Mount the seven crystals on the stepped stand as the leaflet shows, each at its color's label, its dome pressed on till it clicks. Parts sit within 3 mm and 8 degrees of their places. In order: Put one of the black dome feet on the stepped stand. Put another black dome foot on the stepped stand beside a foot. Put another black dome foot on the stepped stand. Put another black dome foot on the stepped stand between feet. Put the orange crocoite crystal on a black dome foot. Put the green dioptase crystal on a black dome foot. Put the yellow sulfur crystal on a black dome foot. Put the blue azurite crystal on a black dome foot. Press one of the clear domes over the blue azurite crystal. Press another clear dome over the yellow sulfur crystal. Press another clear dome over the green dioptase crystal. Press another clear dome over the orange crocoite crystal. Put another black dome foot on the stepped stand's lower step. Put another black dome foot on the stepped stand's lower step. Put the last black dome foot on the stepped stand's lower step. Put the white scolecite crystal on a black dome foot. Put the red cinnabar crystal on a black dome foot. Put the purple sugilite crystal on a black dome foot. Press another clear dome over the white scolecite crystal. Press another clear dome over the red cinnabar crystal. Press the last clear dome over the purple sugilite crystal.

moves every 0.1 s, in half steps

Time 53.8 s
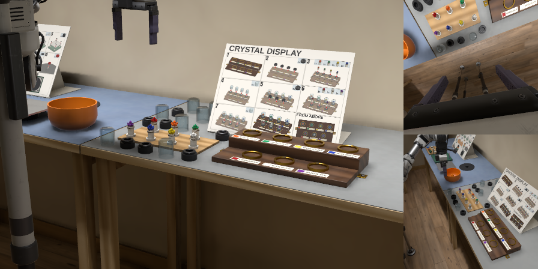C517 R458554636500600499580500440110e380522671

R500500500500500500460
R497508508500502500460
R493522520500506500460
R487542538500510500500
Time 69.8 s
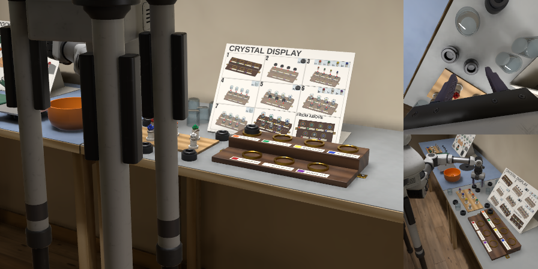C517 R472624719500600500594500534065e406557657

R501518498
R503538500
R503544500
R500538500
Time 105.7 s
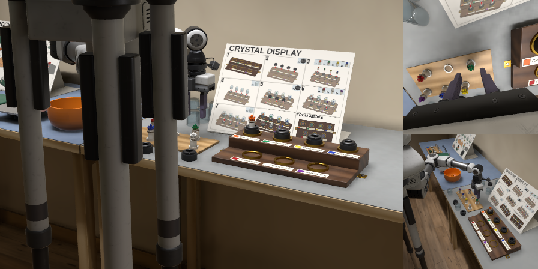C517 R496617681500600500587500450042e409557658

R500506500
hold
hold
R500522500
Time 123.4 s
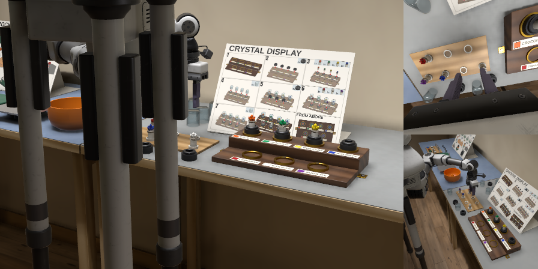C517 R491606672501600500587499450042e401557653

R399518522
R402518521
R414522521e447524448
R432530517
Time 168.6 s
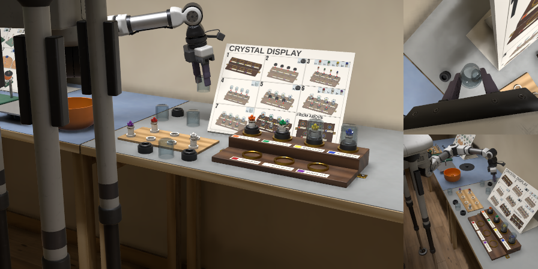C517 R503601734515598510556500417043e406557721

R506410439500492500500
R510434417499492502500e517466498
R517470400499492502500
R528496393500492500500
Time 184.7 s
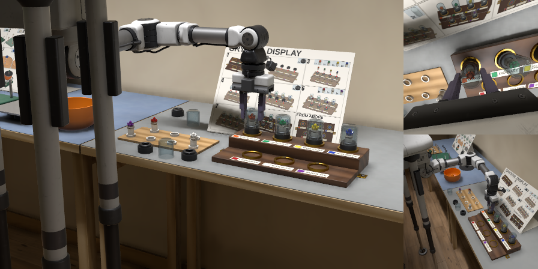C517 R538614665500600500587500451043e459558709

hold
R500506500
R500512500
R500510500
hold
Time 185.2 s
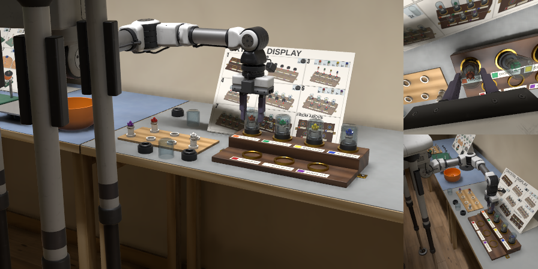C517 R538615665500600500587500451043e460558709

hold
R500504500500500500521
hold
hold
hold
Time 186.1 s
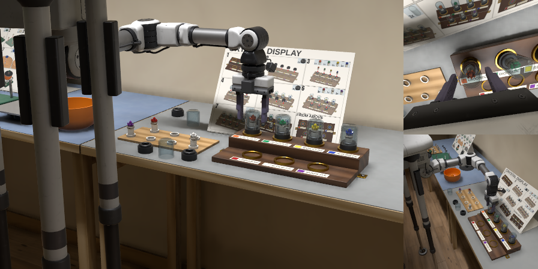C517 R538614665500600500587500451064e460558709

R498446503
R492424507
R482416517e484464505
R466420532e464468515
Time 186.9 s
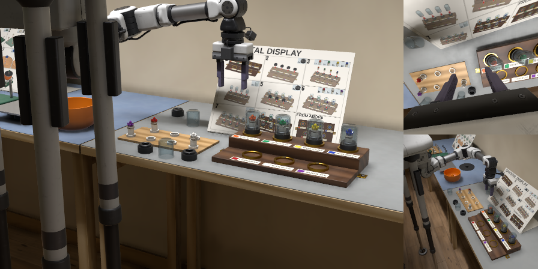C517 R522594681501600500587500451064e443550716

R437526580
R440526583
R444526585
R447526588
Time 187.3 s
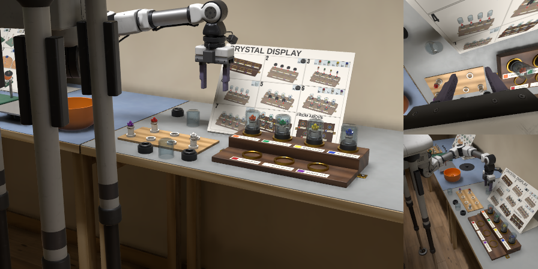C517 R510600698500600500587499451064e425554721

R448526589
R451526588
R453524590
R454524591
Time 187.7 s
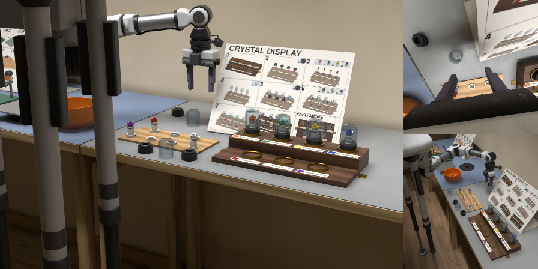C517 R500605717500600500587499451064e412558722

R453524590
R454526591
R454524591
R454524591
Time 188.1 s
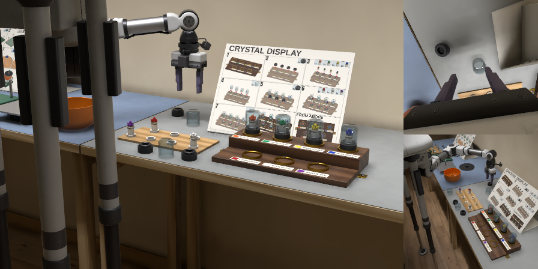C517 R490610736500600499587499451064e402560721

R454526591
R456528589
R461530578
R470536560
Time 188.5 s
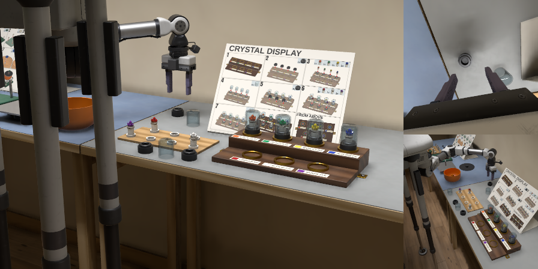C517 R481617754500600499587499451064e398563720

R481536538
R492530517
R498522503e498518499
R500514500
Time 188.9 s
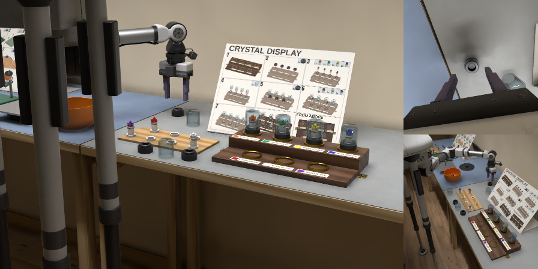C517 R479622757500600500587500451064e397566720

R500508500
hold
hold
hold
R504520498
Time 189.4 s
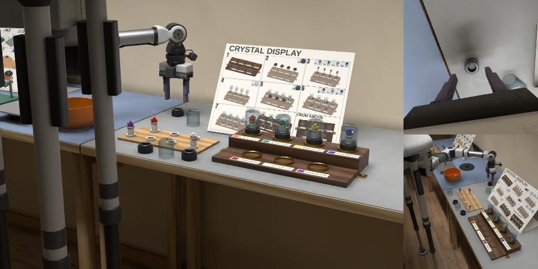C517 R479623757500600500587500451064e397567720

R506540495
R505548496
R503540500
R500528500
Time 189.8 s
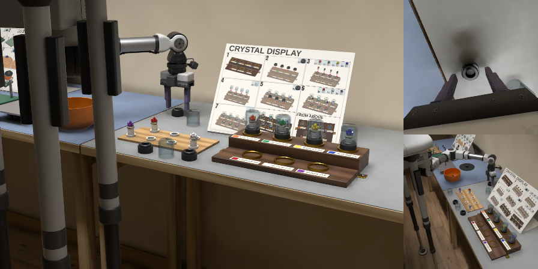C517 R480632756500600500587500451064e398571720

R500518500
R499508502
hold
hold
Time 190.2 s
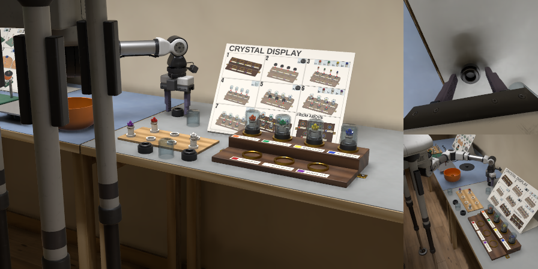C517 R480634756500600500587500451064e398572720

hold
R500500500500500500476
hold
hold
hold
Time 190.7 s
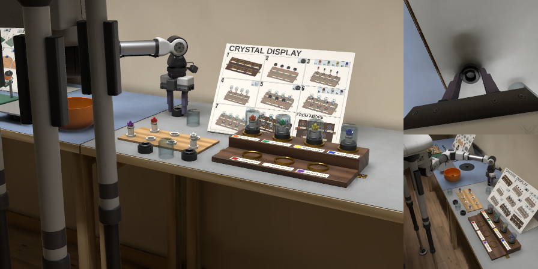C517 R480634756500600500587500451044e398572720

hold
hold
R500490500500500500496
R501470498
R504448491
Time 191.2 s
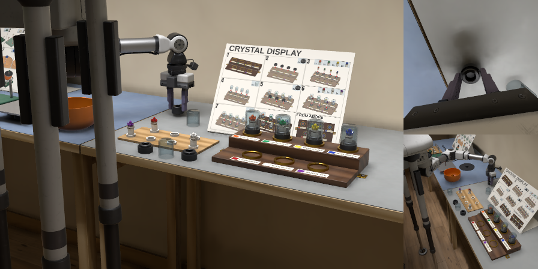C517 R480630756500600500587500451043e398571720

R508430476
R517428450
R529440424
R539460404e513490502
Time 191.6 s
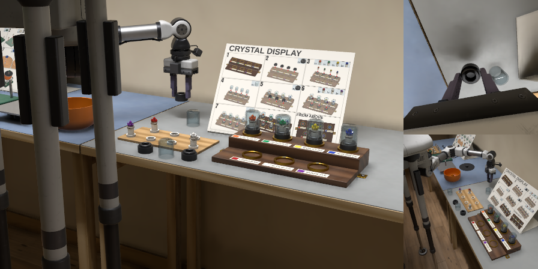C517 R484618747500600500587500451043e398564720

R541476396
R542490391
R542496391
R543498392
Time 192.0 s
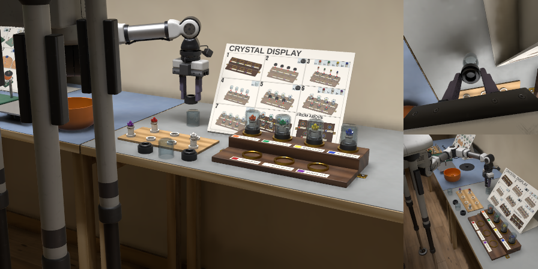C517 R493614725500600500587500451043e403563721

R543498392
R543498392
R542498391
R543498392
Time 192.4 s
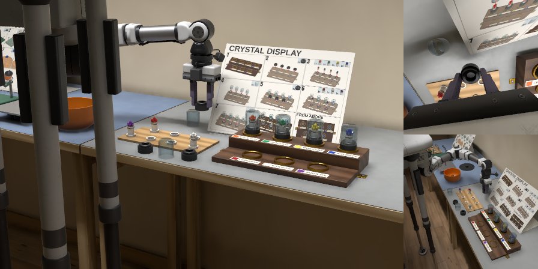C517 R502614702500600500587500451043e414563722

R543498392e579504494
R546496392
R548496393
R551496396
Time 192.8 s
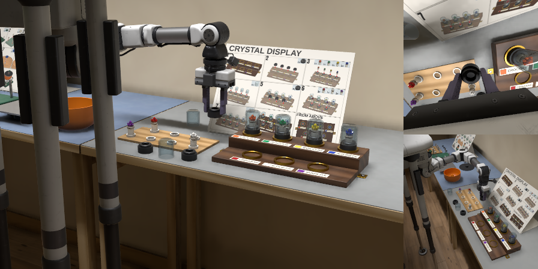C517 R512613676500600500587500451043e431562720

R552498397
R556498399
R560498400
R563496402
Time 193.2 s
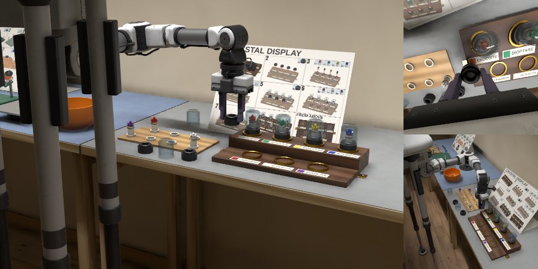C517 R523613658500600500587500451043e452561713

R566496405
R571496408e595500436
R576496412
R583496420
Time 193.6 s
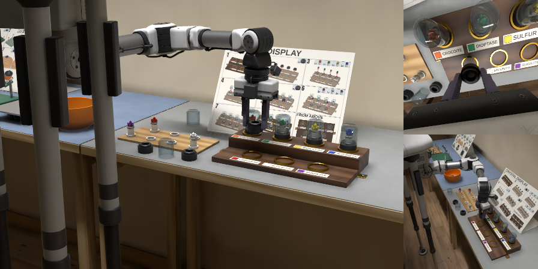C517 R540612636499600500587501451043e473560700

R590496427498500499500
R596498435
R602498441
R601498448
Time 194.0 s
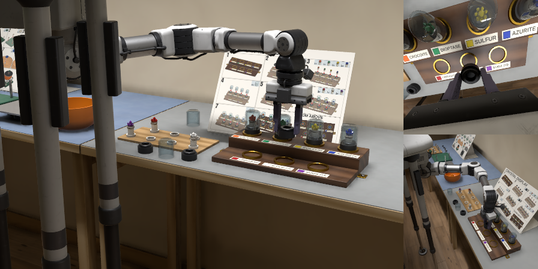C517 R560612623499600500587501451043e488558681

R596498452
R584506458
R567516468
R544526481
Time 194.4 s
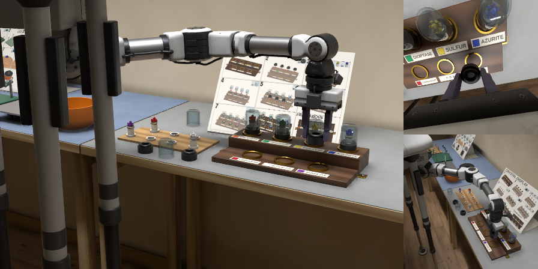C517 R576614614499600500587501451043e498558662

R520528493
R506522502
R500514503
hold
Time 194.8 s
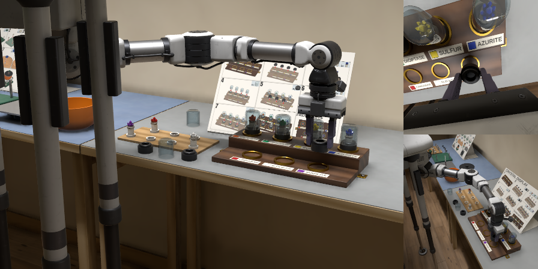C517 R577618614500600500587500451043e499561659

R500502500
hold
hold
R499524502
R498548503
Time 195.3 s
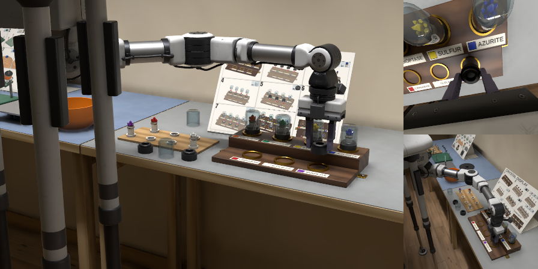C517 R577621614500600500587500451043e499561659

R499556502
R500546500
R500530500
R500520500
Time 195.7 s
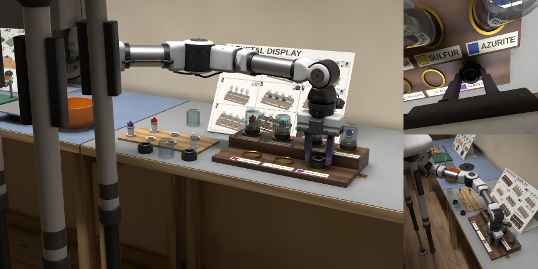C517 R577629614500600500587500451043e499566659

R500510500
hold
hold
R500502500500500500519
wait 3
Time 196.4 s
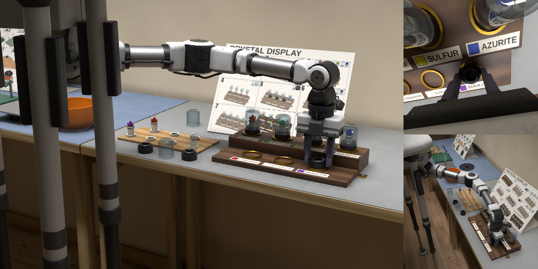C517 R577631614500600500587500451053e499567659

hold
hold
R500490500
R500472500
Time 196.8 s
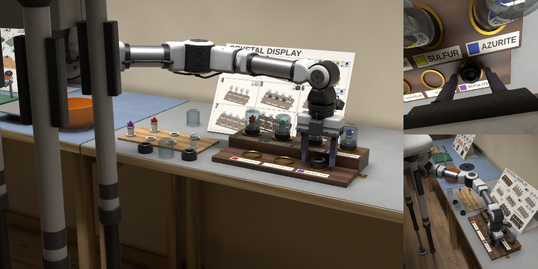C517 R577629614500600500587500451062e499567659

R500452500
R500442500
R500446500
R500456500
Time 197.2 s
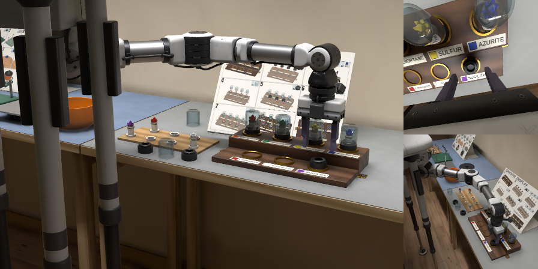C517 R577618614500600500587500451062e499561660

R500472500
hold
R498498499
hold
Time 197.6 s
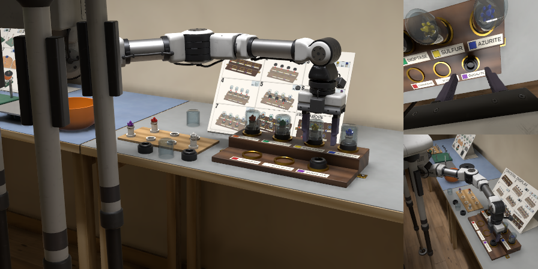C517 R577616614500600500587500451062e499559660

R500500500
B497498503
B487492514
B474483528
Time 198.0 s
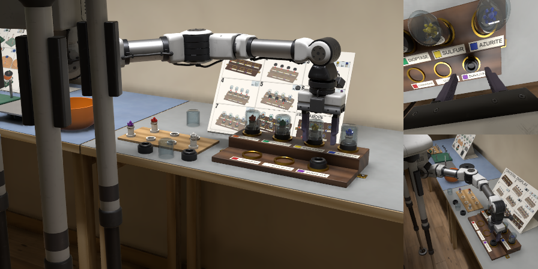C517 R577616616500600500588500453062e499559659

B463475541
B455469550
B451467554
B452467554
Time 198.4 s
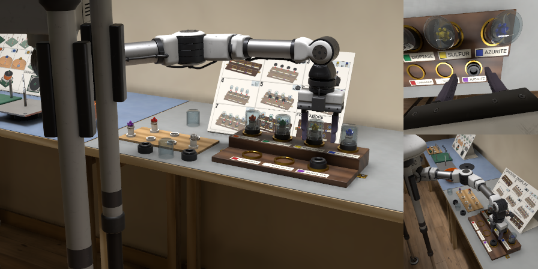C517 R577616619500600500593500464062e493559652

B458471548
B467477538
B479486524
B491494510
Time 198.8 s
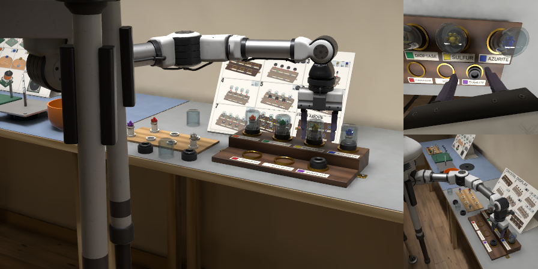C517 R577616622500600500597500476062e490559646

hold
hold
hold
hold
hold
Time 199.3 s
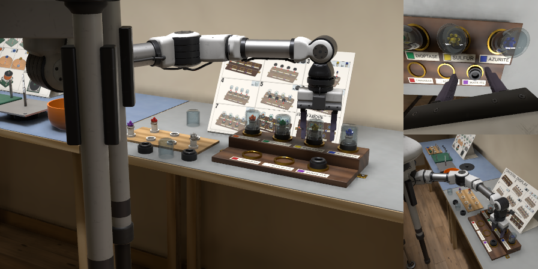C517 R577616623500600500597500476062e490559646

hold
R481500506500506500500
R458500509500514500500
R434500518500520500500
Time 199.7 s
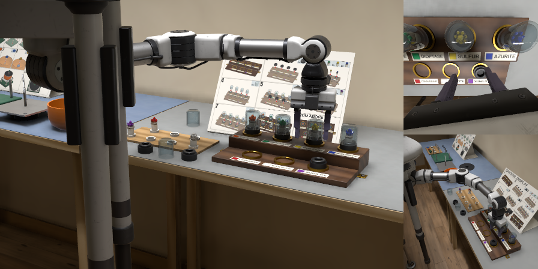C517 R573616623500600500596500471062e487559650

R417502520500524500500
R405502524500526500500
R398502523499528502500
R395500524500528503500
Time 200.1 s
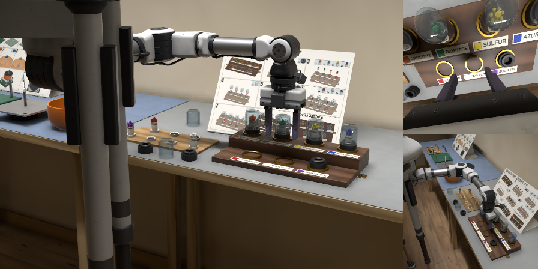C517 R552616628501600500588500452062e472559665

R396502525500526503500
R396502525500526500500
R395502526499528502500
R395500526500528503500e412508541
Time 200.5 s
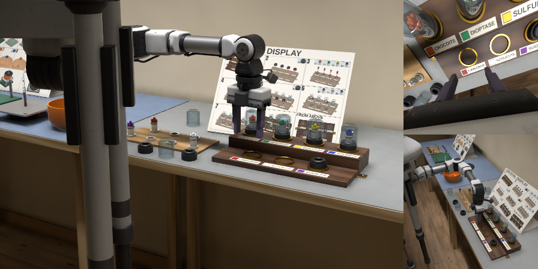C517 R530616634501600500576500436062e454559677

R396502525500526503500
R396502525502526501500
R396502525500528500500
R396504525499528502500
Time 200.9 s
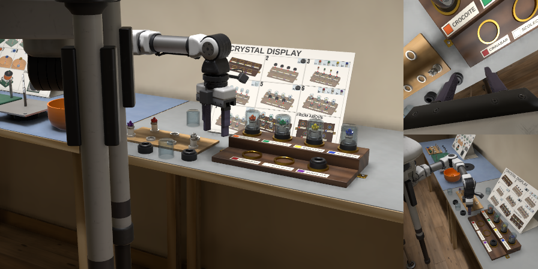C517 R511616638501600500564500424062e433561684

R402506524500526503500
R419514522500522503500
R441524516500518503500
R468530509
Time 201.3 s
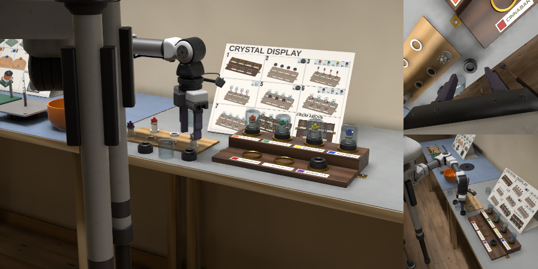C517 R493620642500600500550500413062e415562686

R489526502500504500500
R499518502500500500500
R500510500
hold
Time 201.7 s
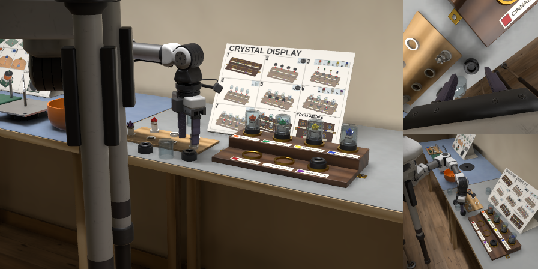C517 R492623642500600500550500413062e414564686

hold
hold
R500520500
R501540498
R501544498
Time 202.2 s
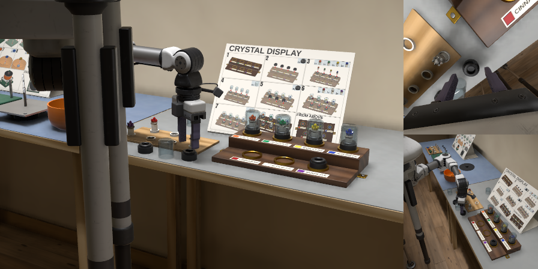C517 R492627642500600500550500413062e414566686

R500538500e498526499
R500528500
R500518500
R500508500
